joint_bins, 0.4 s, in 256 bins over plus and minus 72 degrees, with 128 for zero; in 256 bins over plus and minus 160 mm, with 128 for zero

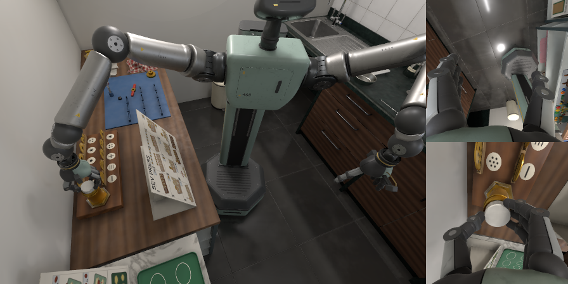R joints -38 131 -13 78 -33 37 -17, 478 -669 943, 4 -6 -100, -62 78 -7, 43, tips 0 -30 145, 23 20 146, 0 31 147, -23 23 146. L joints -23 131 17 122 -59 25 -127, 435 372 1015, 0 0 -100, 0 -100 0, 126, tips 0 76 145, 23 -74 147, 0 -74 147, -23 -74 147. Torso joints 717. Base. Camera 822 -192 1706, -61 1 -79, -4 100 4

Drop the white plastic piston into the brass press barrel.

128 128 127 129 129 128 126 94 128 124 129 128 130 128 128 133 129 128 131 128 128 128 128 128 128 128 128 255 128 128 128 128 128 128 128 128 128 128 128 128 128 128 128 128
